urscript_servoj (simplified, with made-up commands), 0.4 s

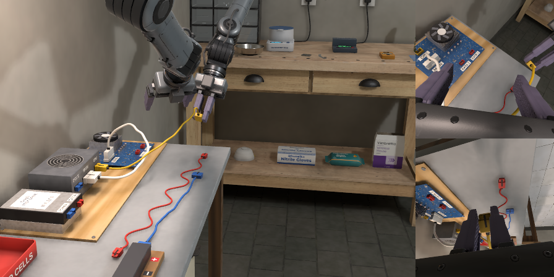R joints 26 55 -95 104 -7 -14 14, 241 -138 104, 16 57 -81, -99 5 -15, 20. L joints 33 42 -105 112 15 -32 -139, 293 8 181, 41 -60 -69, -83 -56 0, 94. Torso joints 703. Base. Camera -165 1339 562, 24 -92 -33, -97 -25 0
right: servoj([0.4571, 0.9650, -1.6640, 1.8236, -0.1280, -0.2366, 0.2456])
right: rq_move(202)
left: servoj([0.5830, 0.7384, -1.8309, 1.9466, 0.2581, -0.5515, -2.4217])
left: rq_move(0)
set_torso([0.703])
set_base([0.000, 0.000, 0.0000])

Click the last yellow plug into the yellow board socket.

right: rq_move(255)
left: servoj([0.6671, 0.6173, -1.9137, 1.8115, 0.1071, -0.2596, -2.6181])
